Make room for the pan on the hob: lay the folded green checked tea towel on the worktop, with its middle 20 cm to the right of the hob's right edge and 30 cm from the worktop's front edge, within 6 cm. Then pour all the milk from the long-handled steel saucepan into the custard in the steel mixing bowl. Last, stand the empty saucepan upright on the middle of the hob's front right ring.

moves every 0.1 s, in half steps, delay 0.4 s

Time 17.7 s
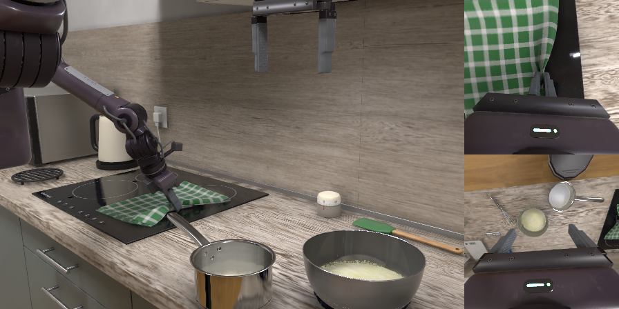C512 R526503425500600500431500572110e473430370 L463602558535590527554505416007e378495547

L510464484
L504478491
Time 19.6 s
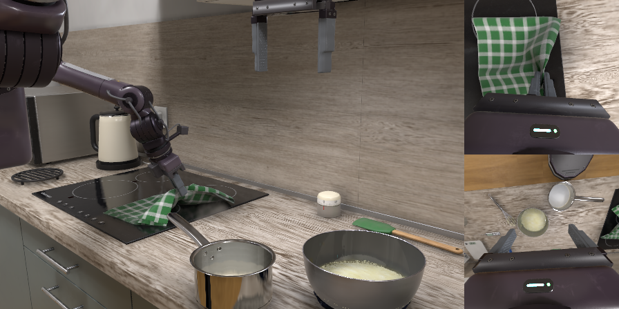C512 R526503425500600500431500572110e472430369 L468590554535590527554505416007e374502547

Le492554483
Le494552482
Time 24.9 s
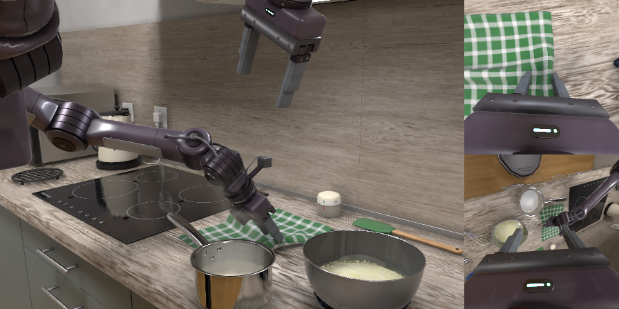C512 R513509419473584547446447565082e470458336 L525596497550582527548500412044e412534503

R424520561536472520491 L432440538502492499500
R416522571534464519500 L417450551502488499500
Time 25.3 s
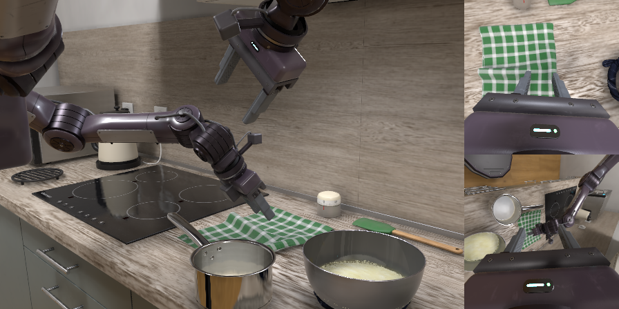C512 R503514425457567561449427546067e471470331 L519584498550582528549500413044e408535508

R406530575520456509500 L397468571505484497500
R409536565514456503500 L397466572505484497500
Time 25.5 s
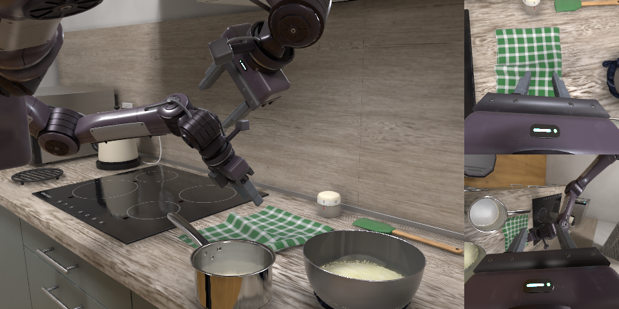C512 R495516432446555564451418529058e473476331 L513577502550581530551500414044e403538511

R413542558509456498500 L395466572505484497500
R416550546502456490500 L395468570505482497500
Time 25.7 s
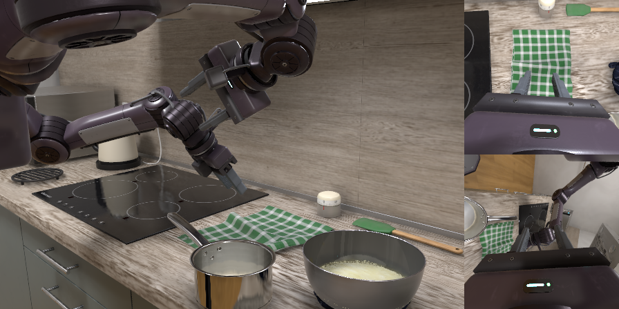C512 R486519441433543560454412512051e480481334 L503572509550580534555501417044e395544513

R420558537498456485500e554544634 L393468570505482497500
R430566530492456482500e544504633 L393470570505484497500
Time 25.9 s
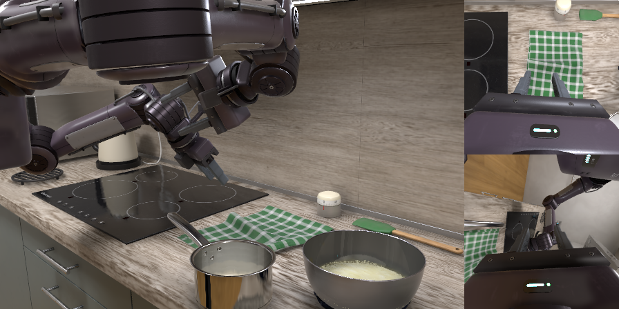C512 R476522449422536551456410497051e490490342 L492568517549579538560501420044e387549512

R441572520487458478500e536476631 L393474571505484497500
R458578512485460471500e523468628 L393480571505484497500
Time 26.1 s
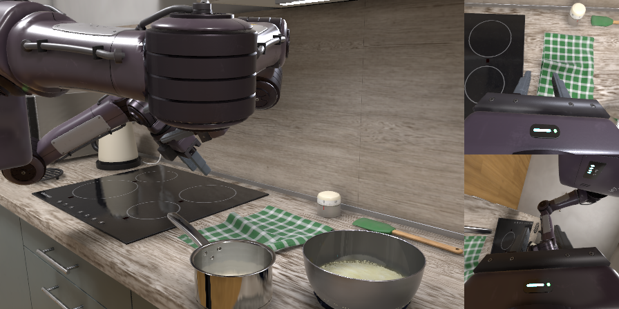C512 R467527456414534539458410486051e498500354 L481565525548577542565502424044e379555508

R474580504486460467500e511458625 L393486570505482495500e444512477
R490580498482462464500e499442624 L393492571505482495500e433506489
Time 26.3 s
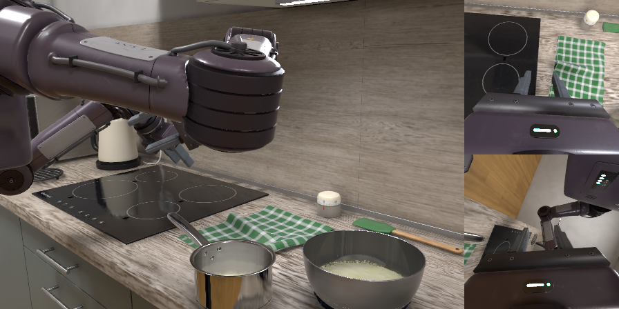C512 R458534460411539523456412479051e504506368 L470561533546576547570502428044e373559503

R504580493481464460500e486430625 L390494573505484497500e437502490
R522576493482462456500e469422626 L391496571505484497500e444498492
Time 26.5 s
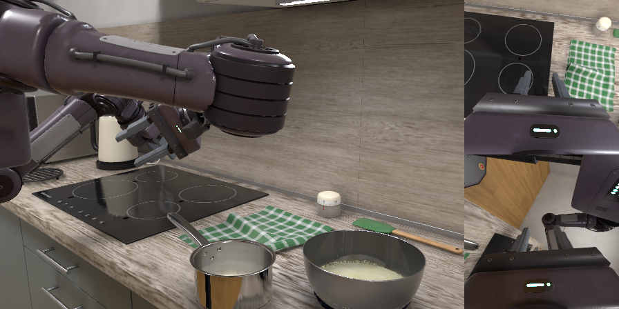C512 R452542463412546507454415476051e508504382 L458558541544574551574502432044e368561497

R541570494481462452500e451418632 L393498571505482495500e445496498
R558560500482462448500e429416632 L393498571505482495500e443494504
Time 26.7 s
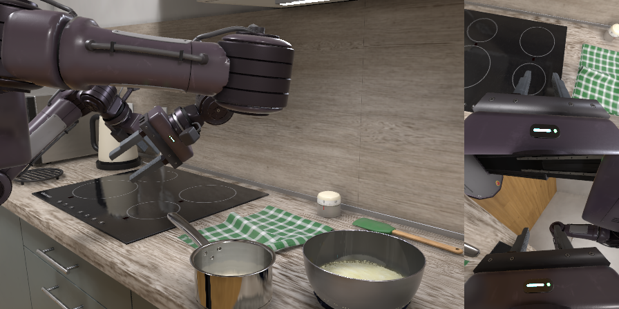C512 R449551464418556490448419473051e510499396 L447557548542572555578502437044e362563494

R570548508483462444500e407422629 L393496571505484495500e438488507
R578530518486464443500e388430620 L396494568505484497500e433482510
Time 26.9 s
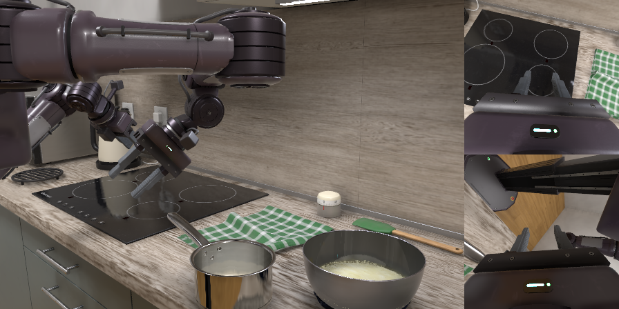C512 R450562463433568471439427470051e507488416 L432556559539571559582502443044e353564491

R578516526490466444500e376446604 L401496563505484497500e426476514
R569504528492470450500e390474581 L416496553505486497500e433476512
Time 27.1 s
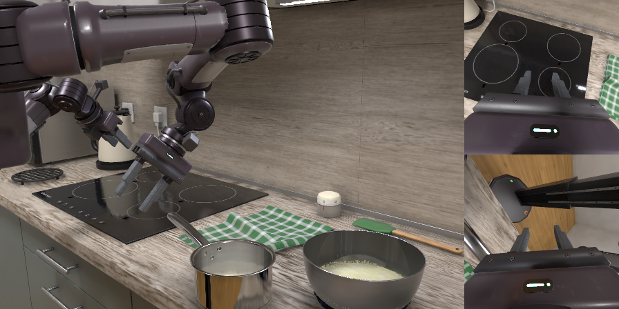C512 R456569463452576458431437465051e500478430 L421556567536569563586502449044e347564491

R558496525494474459500e415498557 L434494541503490497500e455482505
R541496519497482470500e443506537 L456494526502492499500e475488502
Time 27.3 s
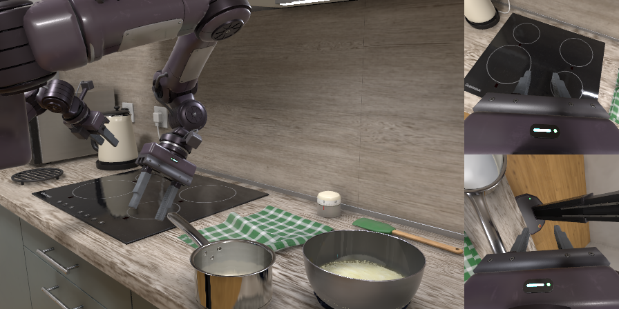C512 R462573464469580449426446460051e494474437 L412556573534568565588501453044e343563491

R524498510498490483500 L474496514e485494500
R512500503500496492500 L489496503502498500500e493498502
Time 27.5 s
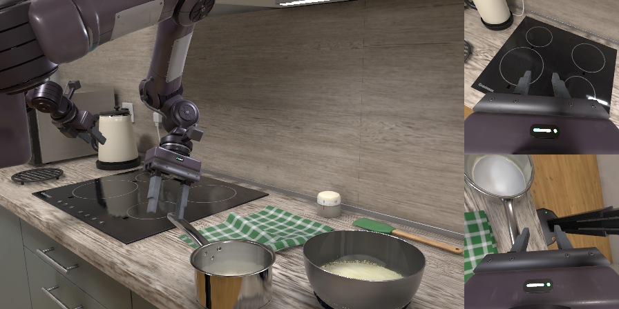C512 R471575467493582443422460452051e481468448 L401556581531566568591501458044e335560492

hold
R497498495
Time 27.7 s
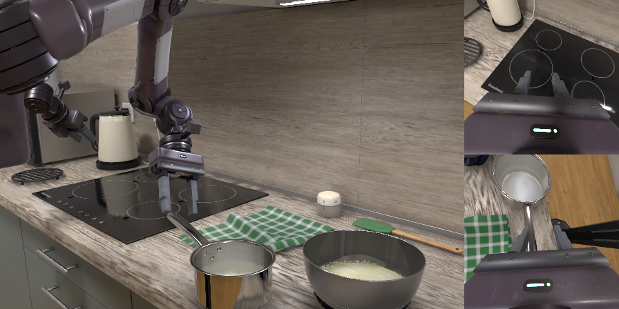C512 R477574471512580441421472445051e472467455 L393556586529565570592500462044e330559492

hold
hold
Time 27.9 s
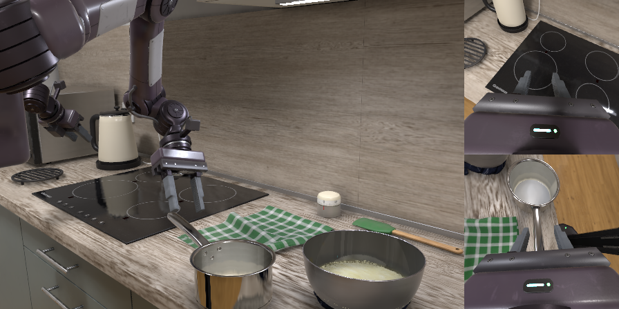C512 R481574473521578441422477442051e468468457 L390556589528564571593500463044e329558492

hold
R499500496
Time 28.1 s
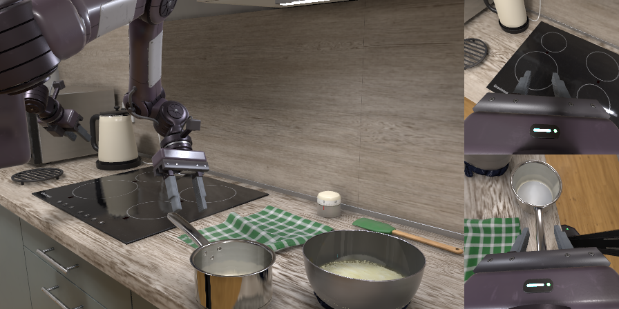C512 R481574473522578441422478442051e468468457 L390556589528564571593500464044e328558492

R500500494 L503496495
hold
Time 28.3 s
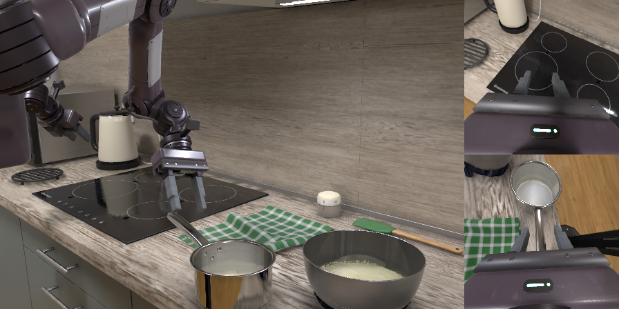C512 R481574472522578442422478442051e468467457 L390556589528564571593500464044e328558492

R500498494
R499498496 L499498496
hold
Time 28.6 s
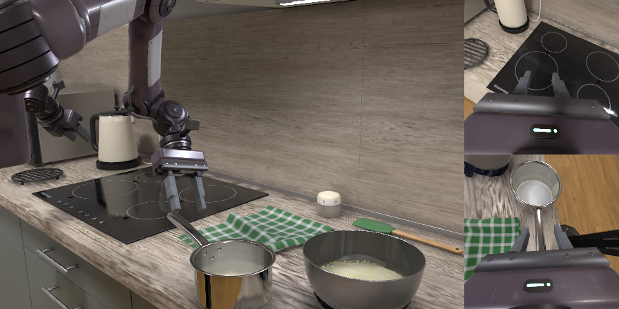C512 R481574472522578441422478442051e468467457 L390556589528564571593500464044e328558492

R500502494
R502508490
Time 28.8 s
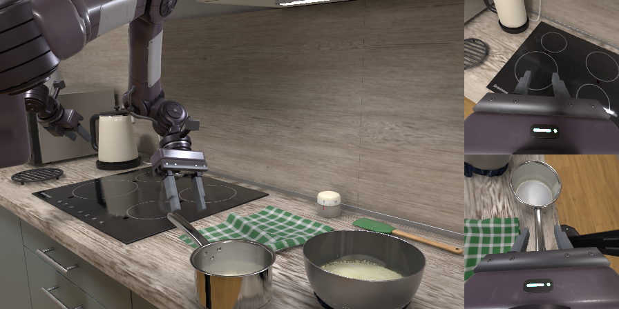C512 R481574472522578441422478442051e468467457 L390556588528564571593500464044e329558492

R508516486500498500497
R512526478
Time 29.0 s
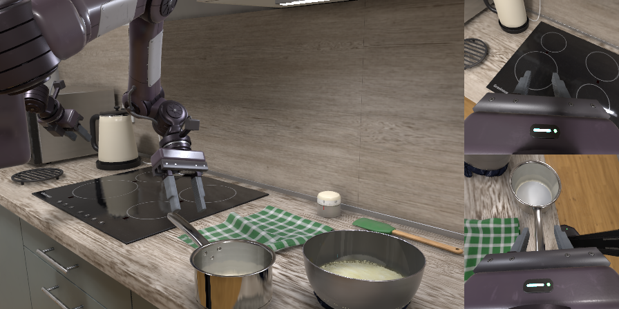C512 R481574472521578442422478442051e468467457 L390556588528564571593500464044e329558492

R514536471
R517542467
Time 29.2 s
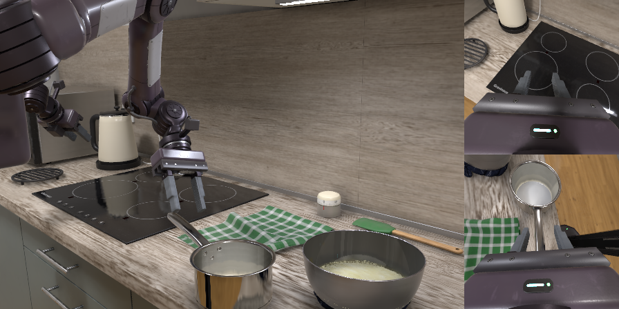C512 R480574472522578441422478442051e468467457 L390556588528564571593500464044e329558492

R517542467500500500497
R514536471
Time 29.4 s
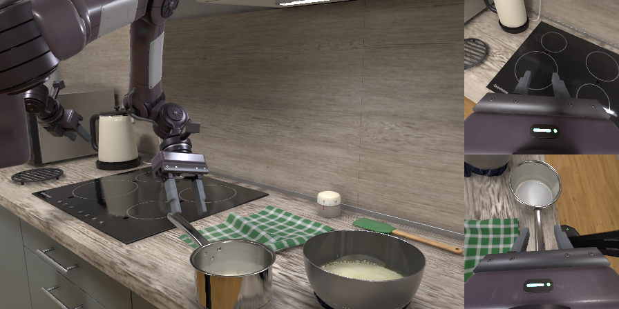C512 R482576470522578441422478441051e470469457 L390556588528564571593500464044e329558492

R512530476
R509524482
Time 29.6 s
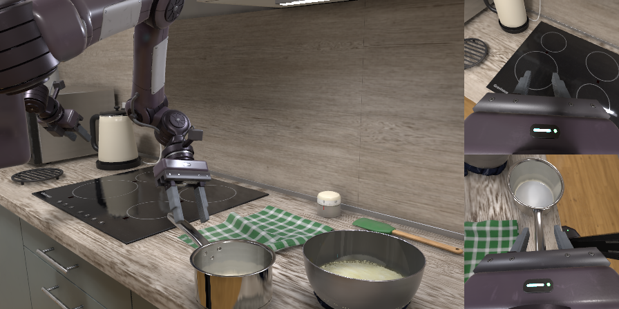C512 R483580468522578441422478441049e471470456 L390556588528564571593500464044e329558492

R505516487502500500460
R502508490502500500460
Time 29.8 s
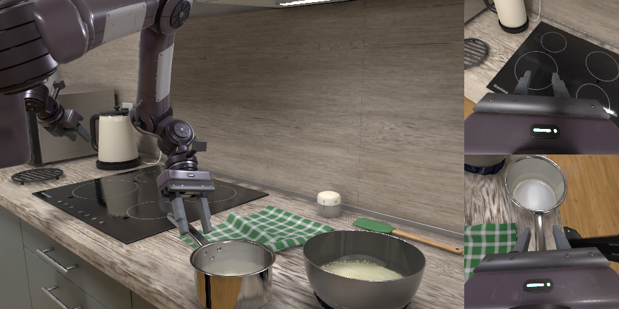C512 R485586464522578441422478441046e475474455 L390556588528564571593500464044e329558492

R502504492500500500468
hold
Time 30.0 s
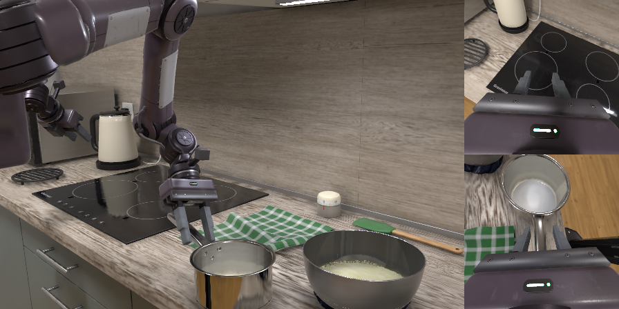C512 R486588462522578441422478441046e476475455 L390556588528564571593500464044e329558492

hold
hold
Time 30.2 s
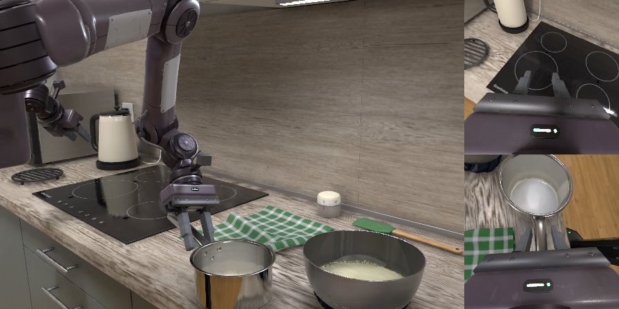C512 R487590461522578442422478441032e477476455 L390556588528564571593500464044e329558492

R500500494500500500500
R500496494
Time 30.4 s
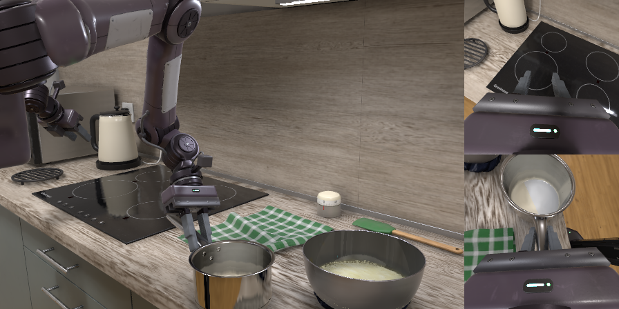C512 R487590461522578442422478441024e477476455 L390556588528564571593500464044e328558492

R500486494
R499472496
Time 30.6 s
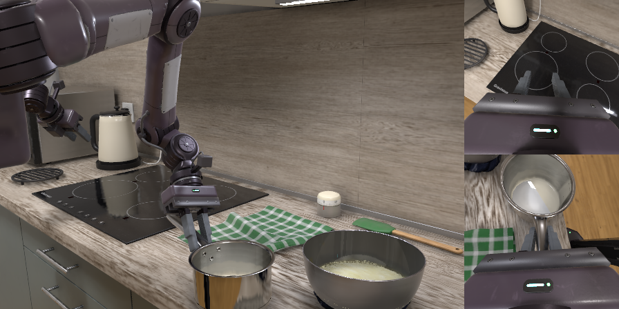C512 R487590461522578442422478441024e477477455 L390556588528564571593500464044e328558492

R499456496497500497500
R499440496493500494500
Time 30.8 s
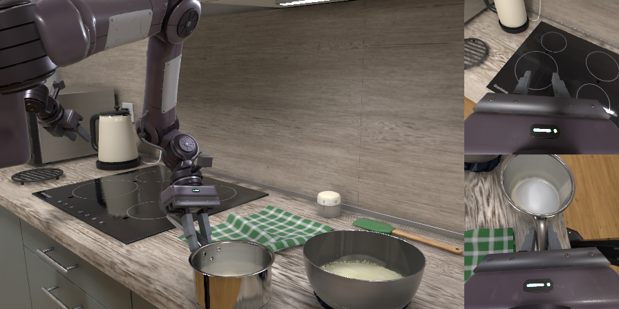C512 R487590461522578442423478441023e477476454 L390556588528564571593500464044e329558492

R499432498
R500428498495500497500 L499498498
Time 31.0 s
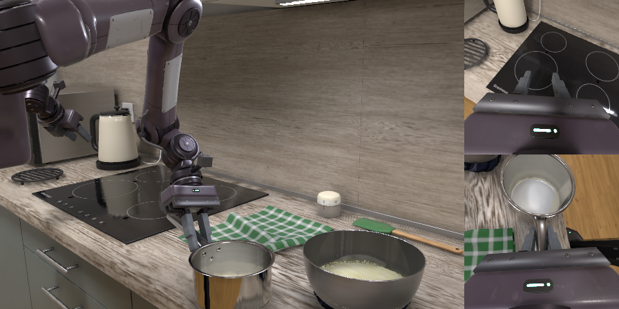C512 R487590460522579442423478441023e478475454 L390556588528564571593500464044e329558492

R501428496495498497500
R501430494e474454495
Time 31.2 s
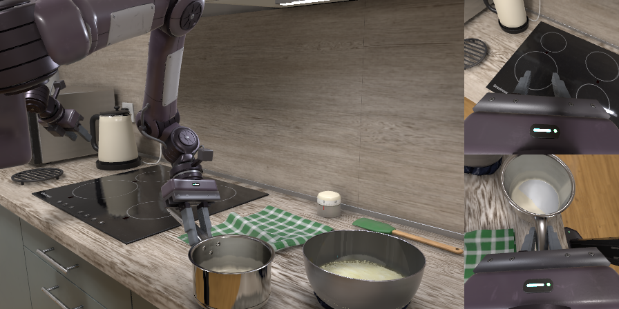C512 R487586460521579443423478441023e478472453 L391556588528564571593500464044e329558492

R501438494495500497500e465454499
R500448494e467464500
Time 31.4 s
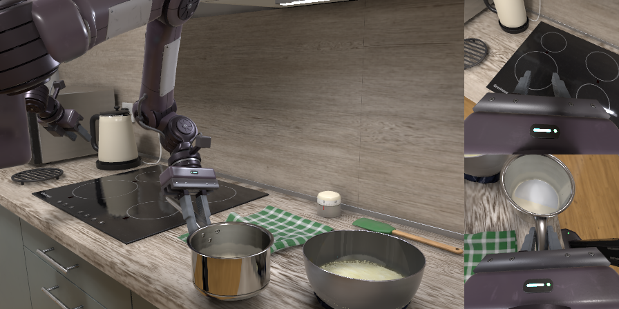C512 R487579461522578441422478441023e477468452 L390556588528564571593500464044e329558492

R499464496e477480502
R500476498
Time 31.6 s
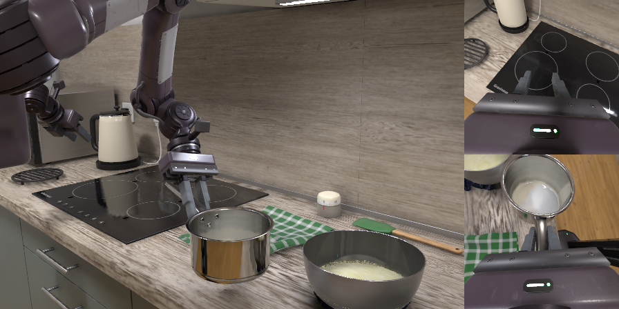C512 R487571461523577441423478441023e477463450 L390556588528564571593500464044e329558492

R501488496497500497500
R501494496
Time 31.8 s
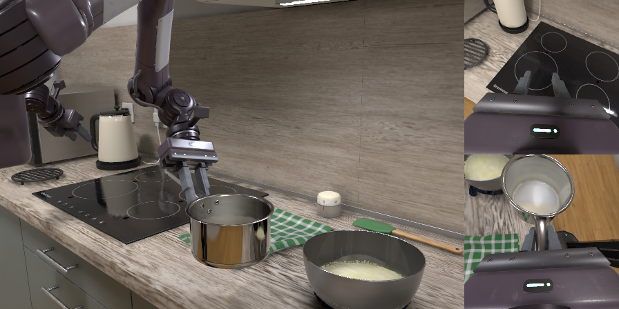C512 R487565460523577440422478441023e474457449 L390556588528564571593500464044e328558492

hold
R499496496497500497500
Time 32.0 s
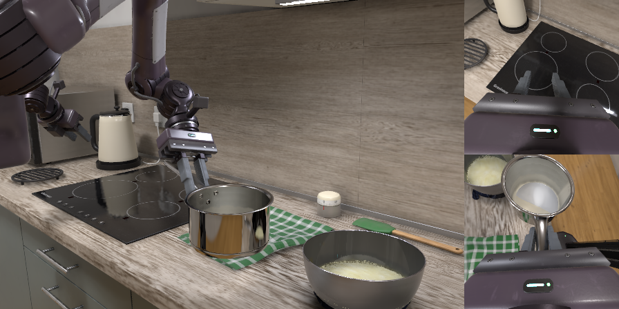C512 R487560460524576440422478441023e472453448 L390556588528564571593500464044e329558492

hold
R501496496
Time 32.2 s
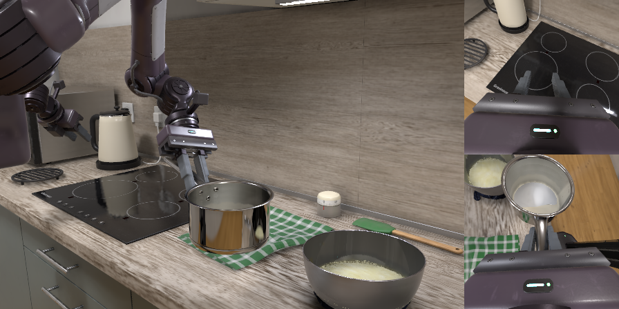C512 R487560460524576440422478441023e472453448 L390556588528564571593500464044e329558492

R509494498497498495500
R521492499500496492500
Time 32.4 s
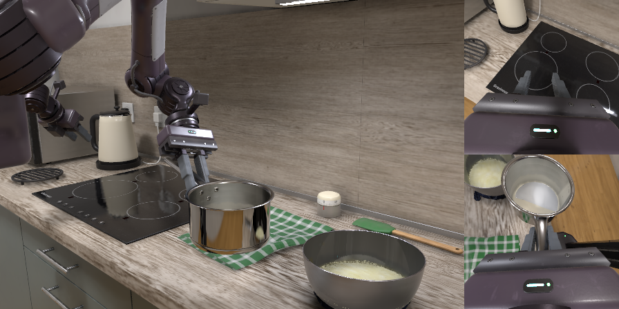C512 R487560460524576440422478441023e471453448 L390556588528564571593500464044e329558492

R537488501505494487500
R555486504508492484500
